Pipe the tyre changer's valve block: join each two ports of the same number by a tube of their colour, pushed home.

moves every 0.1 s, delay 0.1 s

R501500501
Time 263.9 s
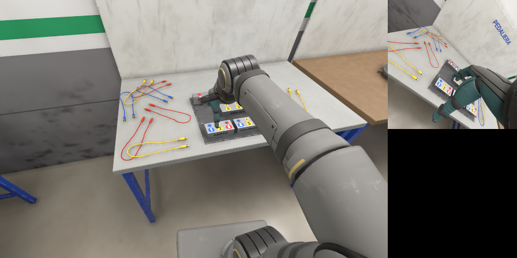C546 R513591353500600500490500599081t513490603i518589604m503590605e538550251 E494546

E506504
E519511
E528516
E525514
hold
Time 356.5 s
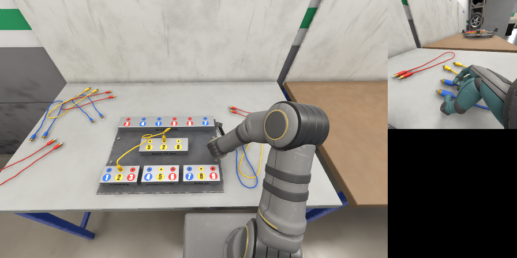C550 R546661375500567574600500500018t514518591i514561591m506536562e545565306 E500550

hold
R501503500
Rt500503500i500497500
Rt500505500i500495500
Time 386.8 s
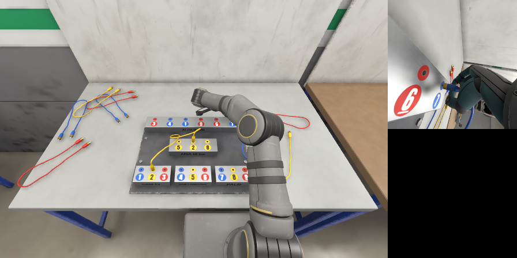C550 R545648392561571464552499585000t511530588i515548592m505539552e538584321 E500550

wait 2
R498507499
R499503500
R501500500500500500500
R501499500t506518489i505481485m500500502
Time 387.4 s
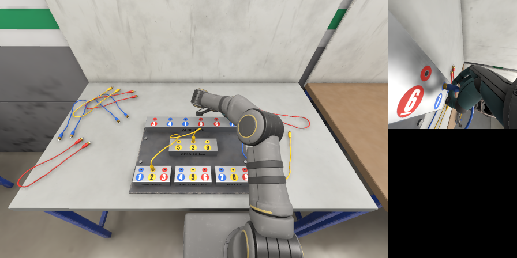C550 R545649391561570463552500586000t512531589i515548592m505538552e538584321 E500550

Rt503503498i501498496m500498504
Rt502490502i499511500m500499508
Rt501488502i498513500
Rt501486502i498514500m500500509
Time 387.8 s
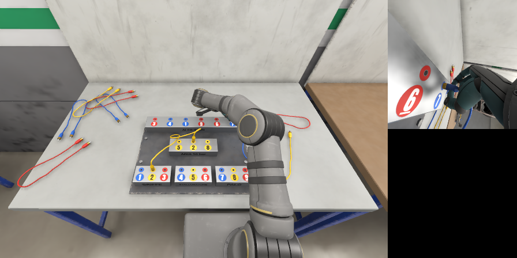C550 R545649391561570464552499586010t514524590i515555591m505536557e538584320 E500550

Rt500493500i499507500m500500508
Rt500498500i500501500m500501508
R502502500m500501506
R500500501t500501500m500502506
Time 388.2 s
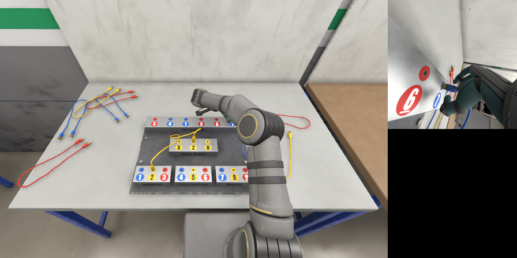C550 R545648391561570464552499586019t514517591i514562591m505535561e538584321 E500550

R498497503
R492489507
R486478510
R480462512m500501500
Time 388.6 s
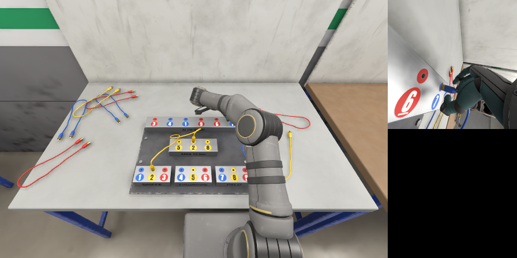C550 R543647392561570464552499586019t514518591i514561591m505537566e537584320 E500550

R477448513m500500497
R480439511m500499496
R484435508
R490439505
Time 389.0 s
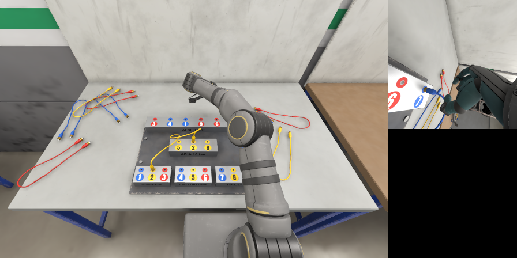C550 R536629396561570464552499585018t514518591i514561591m505537563e531584320 E500550

R493446503
R497463502
R499479501
hold
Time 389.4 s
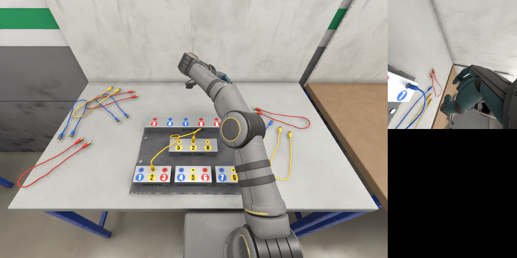C550 R534616397561571464552499586018t514518591i514561591m505536563e527584320 E500550

hold
hold
hold
B498496500
B494485500
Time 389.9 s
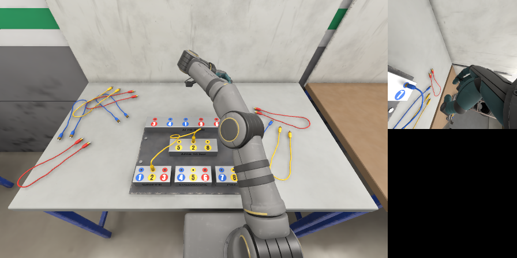C550 R534615397561570464552499586018t514518591i514561591m505536563e526584320 E500550

B487470500
R504499498500500501500 B482457500
B479450500
B479450500
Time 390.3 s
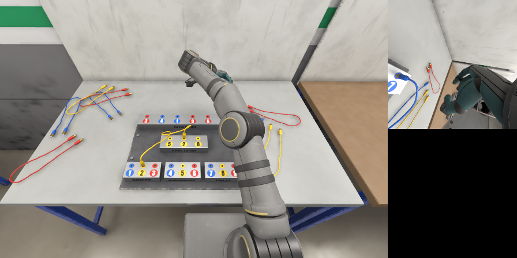C550 R535615397561570463552499585018t514518591i514561591m505536563e524584321 E500550

B482457500
B487469500
B494485500
hold
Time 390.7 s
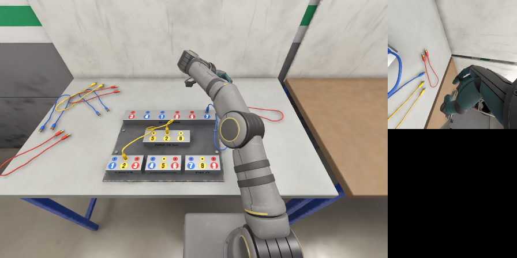C550 R534615397560571464552500586018t514518591i514561591m505536563e525584320 E500550

hold
hold
R502499500
hold
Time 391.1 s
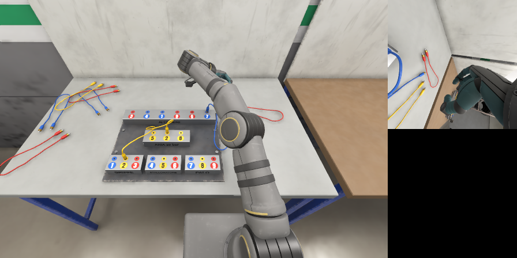C550 R534615397561571463552500586018t514518591i514561591m505536563e527584319 E500550

hold
hold
R504490501504507505500
R507481501507513510500
R513482501511520515500
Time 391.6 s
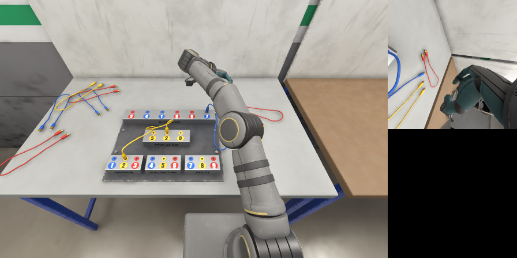C550 R535614397558572463554499584018t514518591i514561591m505536563e526584320 E500550

R520493501514523517500e493522508
R524506501516525518500e514503504
R524515500518527517500e532484498
R520519499520527516500
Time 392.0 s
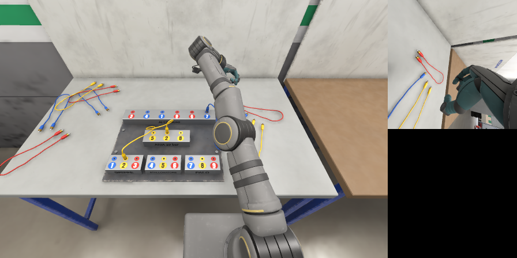C550 R539612398535586463573499569018t514518591i514561591m505536563e524591322 E500550

R517521498521527515500
R515522497522527513500
R515522497523527512500
R514522496524527510500
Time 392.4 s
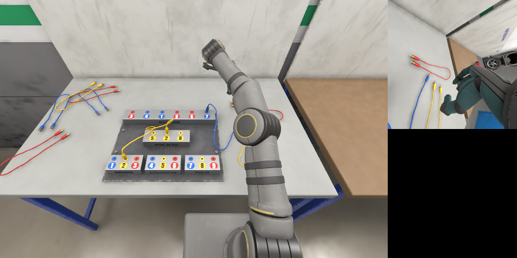C550 R544619398512597477589499545018t514518591i514561591m505536563e536583320 E500550

R513522496525527509500
R512522496525527507500
R512522496525528505500
R511522496526528503500
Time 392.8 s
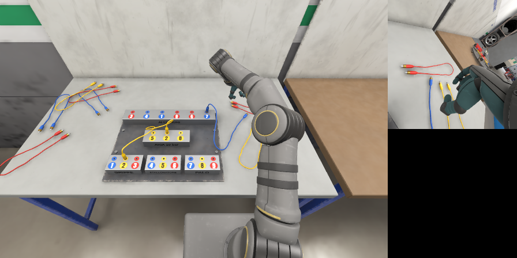C550 R547626398501600502598499518018t514518591i514561591m505536563e545576315 E500550

R510523496526528501500
R510523497526527499500
R510525497526527498500
R510525498525527496500
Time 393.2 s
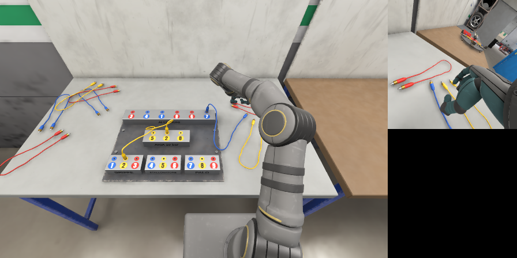C550 R551634398506595531599499484018t514518591i514561591m505536563e547573313 E500550

R509526498525527494500
R509528499524527492500
R510530499524527490500
R511533500523527488500
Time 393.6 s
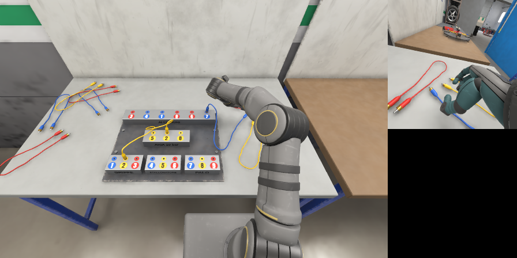C550 R554641398521585549592500460018t514518591i514561591m505536563e545575314 E500550

R511535502522526487500
R512534505517521489500
R511532507
R509523506505506496500
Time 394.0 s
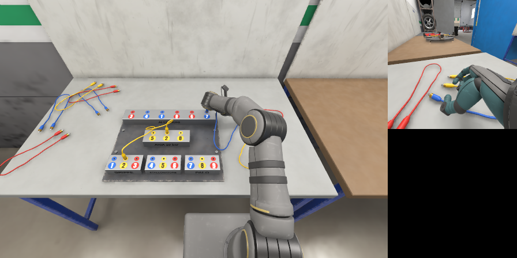C550 R558651399545569557578500438018t514518591i514561591m505536563e540585321 E500550

R506514504
hold
hold
hold
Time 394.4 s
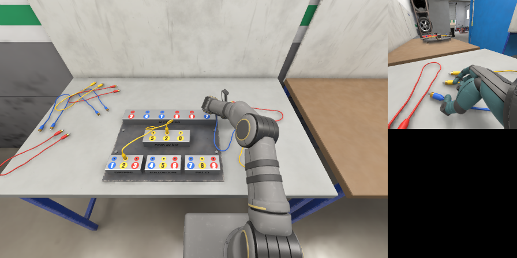C550 R560656400548566557576500435018t514518591i514561591m505536563e539591323 E500550

hold
R506504507
R510509513
R513515518499500501500
R513518518
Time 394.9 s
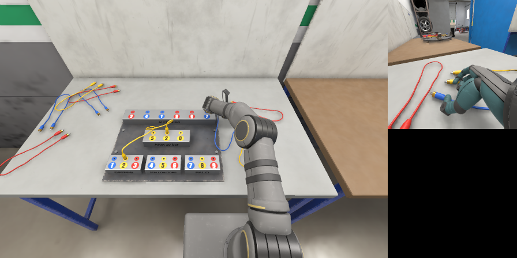C550 R562658403548567557576500435018t514518591i514561591m505536563e538595325 E500550

R510519513
R506517508500500500500
R503512504
hold
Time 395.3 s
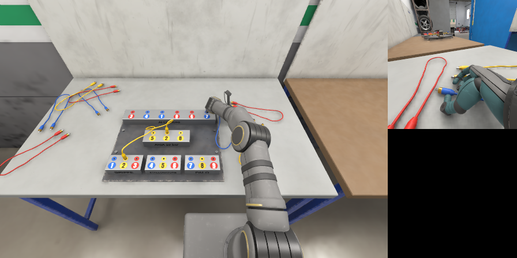C550 R564664406548567556576500435018t514518591i514561591m505536563e538603326 E500550

hold
Rt500503500i500497500
Rt500505500i500495500
hold
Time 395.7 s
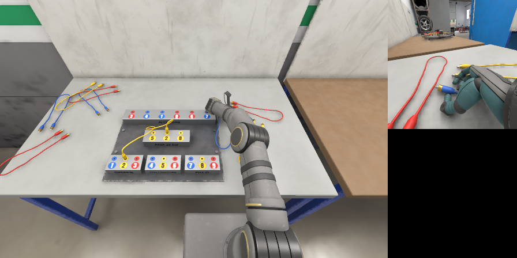C550 R564664407548567556576500435017t514519591i514560591m505536562e538603326 E500550

Ri500495500
Rt500502500i501495500
Rt500502500i501495500
Rt500502500i501495500
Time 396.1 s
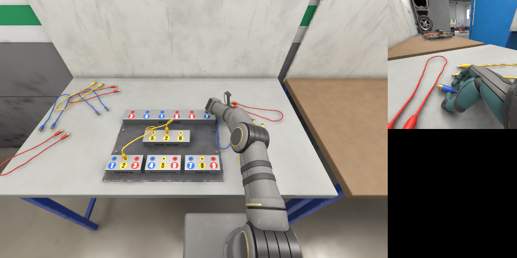C550 R564664407548567556576500435010t515523591i515554591m505536562e538603326 E500550

Rt500503500i500495500
Rt499498500i500495500
Rt499498500i500495500
Ri500495500
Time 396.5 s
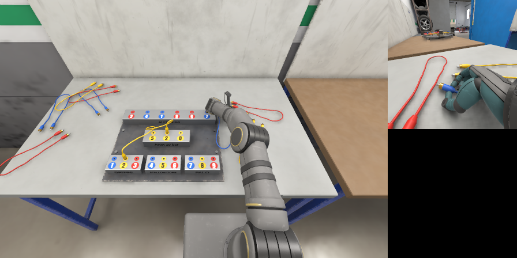C550 R564664407548567556576500435006t515524591i515548592m505536562e538603326 E500550

Rt500503499i501498499
Rt500508497i501495496m500500498
Rt501513495i502491494m500500497
R501499500t500509497i501493496
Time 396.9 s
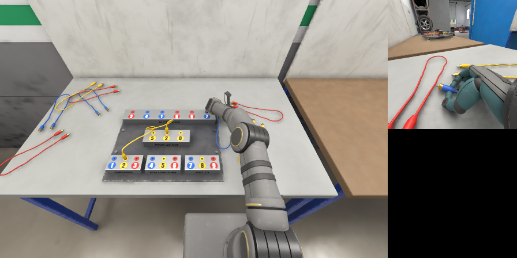C550 R564664407548567556576500435003t515525590i516546591m505537561e538603326 E500550

R501490500t500507497i501494497m500500497
R501479500t501508497i502492496
R500462500t500506498i501495498m500500497
R500449500m500500497
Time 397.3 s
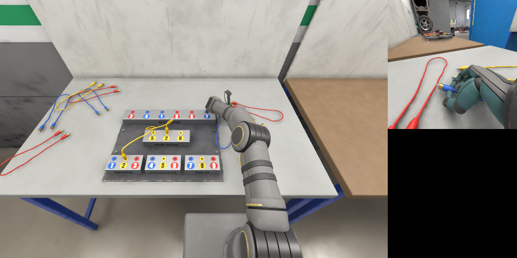C550 R564661407548567556576500435003t515526590i517546592m506537558e538602326 E500550

R500438500i499494497
R501432499m500500497
R501429499
R501428499
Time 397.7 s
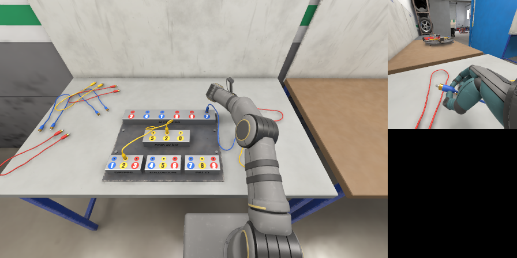C550 R564640407548567556576500435003t514526591i515547592m506537555e539589323 E500550

R501428500m500501498
R501431500
R500438500
R500448500
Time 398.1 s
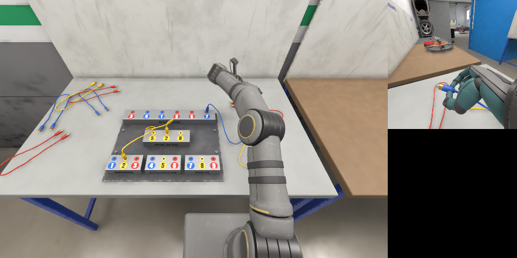C550 R564619407548567556576500435004t514526591i515547592m506538553e538583320 E500550

R500465500
R500480500
hold
hold
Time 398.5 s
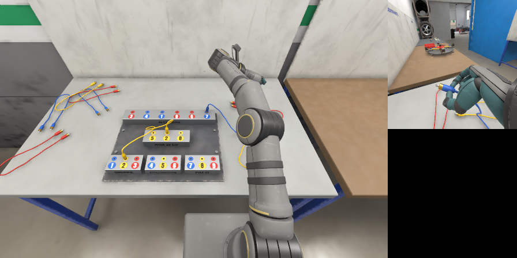C550 R564610407548567556576500435004t514526591i515547592m506538553e537582319 E500550

hold
hold
hold
hold
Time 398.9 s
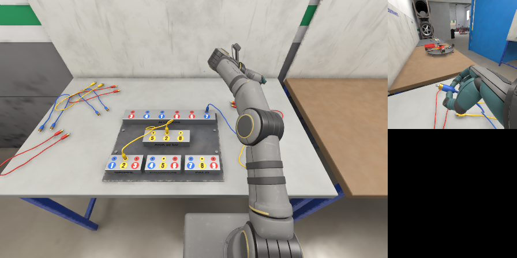C550 R564610407548567556576500435004t514526591i515547592m506538553e537582319 E500550

hold
hold
hold
hold
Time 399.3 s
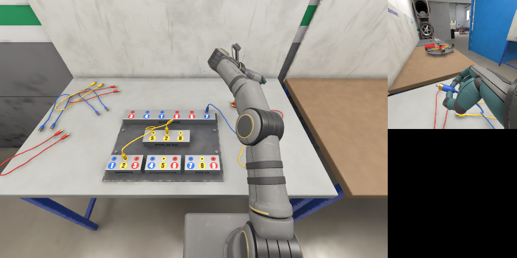C550 R564610407548567556576500435004t514526591i515547592m506538553e537582319 E500550

B500501500
B500508500
B500521500
B500536500
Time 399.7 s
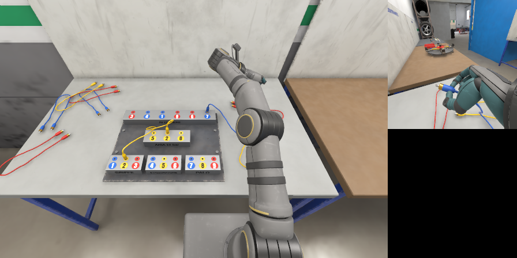C550 R564610407548567556576500435004t514526591i515547592m506538553e536582319 E500550

R497499499 B500549500
B500558500
B501563500
B501565500
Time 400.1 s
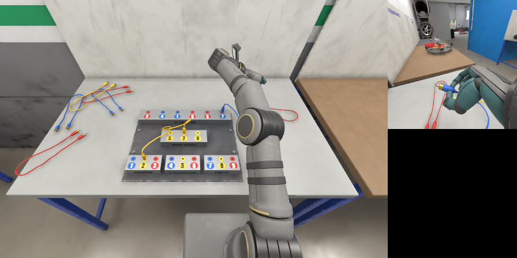C550 R564610407548567556576500435004t514526591i515547592m506538553e540582319 E500550

B500563499
B500558499
B500549500
B500537500
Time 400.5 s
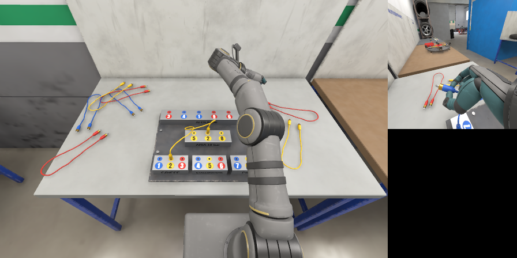C550 R564610407548567556576500435004t514526591i515547592m506538553e540582319 E500550

B500523500
hold
hold
hold
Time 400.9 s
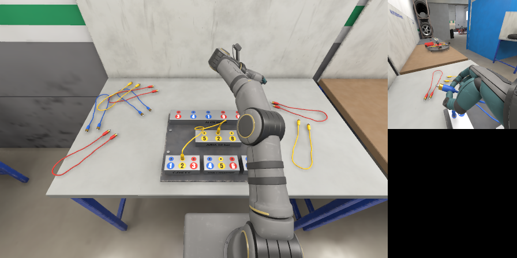C550 R565610406548567556576500435004t514526591i515547592m506538553e538582319 E500550

hold
hold
hold
hold
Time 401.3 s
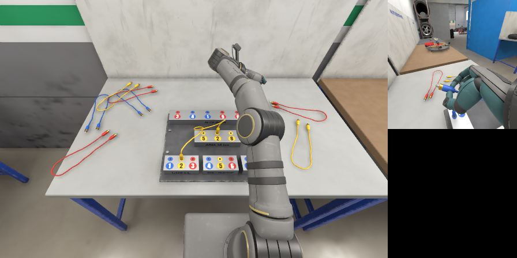C550 R564610407548567556576500435004t514526591i515547592m506538553e537582319 E500550

hold
R499499486495494504500
R498498472489487508500
R497496458483480512500
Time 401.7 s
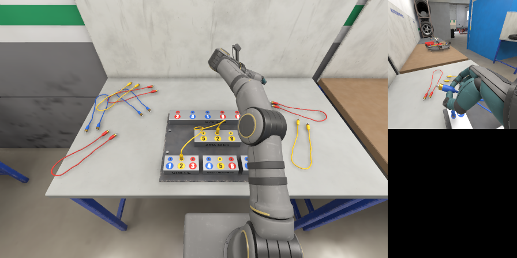C550 R564610405546569556578500437004t514526591i515547592m506538553e538581318 E500550

R496496453478477513500t501507497i501493496
R495497453476475513500t502508496i502492495
R494498456474474511500t502510496i502491495
R495498459473474509500t502511495i502490494
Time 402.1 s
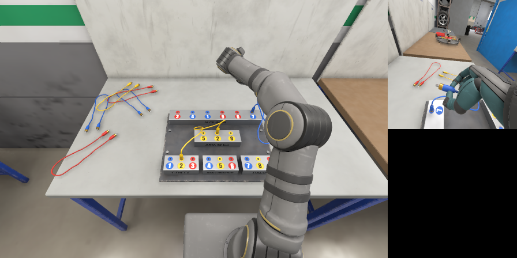C550 R562609392523585548591500458004t514526590i516547592m506538553e546564305 E500550

R495498462472474507500t501512495i501489493
R495499465471474505500i501488493
R495499466471474503500
R495499467471474501500t502512494
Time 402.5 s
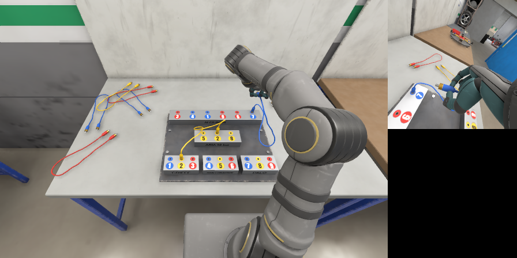C550 R559609379506597525599498485003t514526590i516546592m506538553e548557294 E500550

R495499467471474499500t502510495i502490494
R494500467472473496500t502509496i502491495
R494500467472473494500t502508497i502492496
R493500467473473492500t501506498i500494497
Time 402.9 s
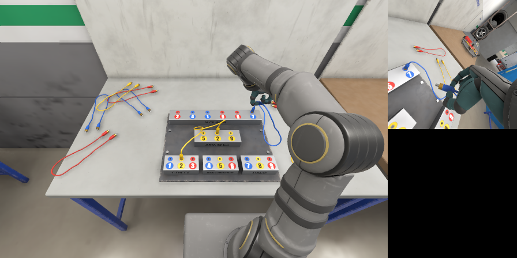C550 R558610368504600496599496514003t514526590i517546592m506538553e547554288 E500550

R493501467473474490500
R491503466474474488500
R491505465475474486500
R491509464476473484500
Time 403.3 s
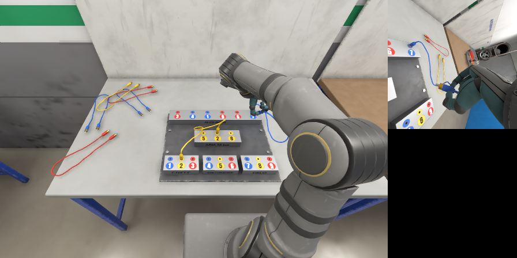C550 R555610357520594471590494542004t514526591i515547592m506538553e544551283 E500550

R491513464478473483500
R491521465479473481500
R491530468481473480500
R493542475483474479500
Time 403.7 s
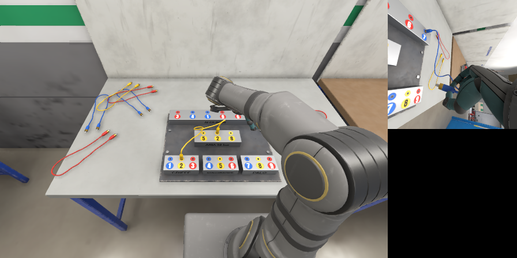C550 R553614345546579460573492568004t514526591i515547592m506538553e539549276 E500550

R495552482485476480500
R496557489490482485500
R497557493
R499550496t501507497i501493496
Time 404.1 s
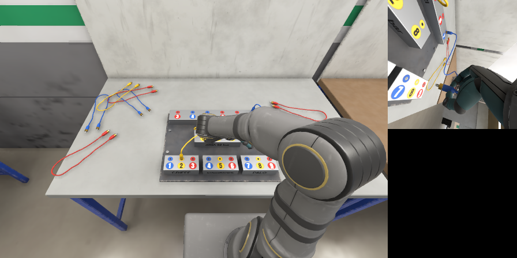C550 R552631339571561464551491585004t514526591i515546592m506538553e541551284 E500550

R500541497t502509496i502492495e514519538
R500527499t502510495i502491494e510514526
Rt502509496i502492495
R500506500t501506498i500494497
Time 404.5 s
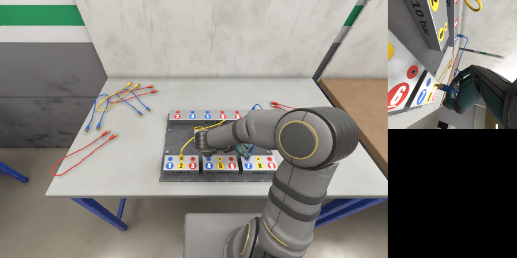C550 R552641338572560465550491586003t515526590i517546592m506538553e544556293 E500550

hold
hold
hold
hold
